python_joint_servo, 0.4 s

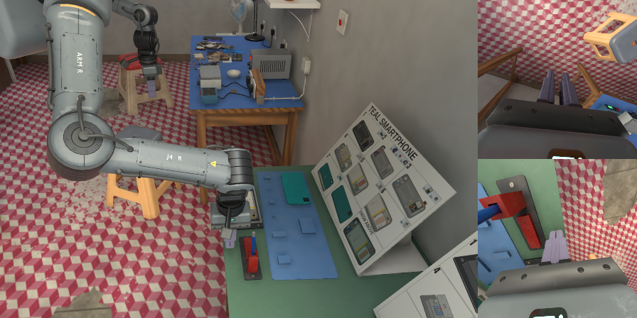R joints -47 30 41 94 -68 -36 2, 95 -561 29, 3 2 -100, -64 77 0, 1. L joints 74 18 -102 85 -72 -13 118, 455 70 136, -1 0 -100, 62 79 -1, 15. Torso joints 589. Base. Camera -405 -906 721, 68 44 -58, 56 -83 3
right.servo_j([-0.825, 0.518, 0.714, 1.644, -1.191, -0.621, 0.043])
right.gripper.move(0.001)
left.servo_j([1.292, 0.312, -1.777, 1.483, -1.256, -0.232, 2.068])
left.gripper.move(0.015)
torso.move(0.589)
base.move(0.000, 0.000, 0.000)

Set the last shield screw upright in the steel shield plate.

right.servo_j([-0.717, 0.406, 0.827, 1.618, -1.300, -0.740, -0.055])
right.gripper.move(0.005)
left.servo_j([1.292, 0.311, -1.778, 1.482, -1.256, -0.232, 2.067])
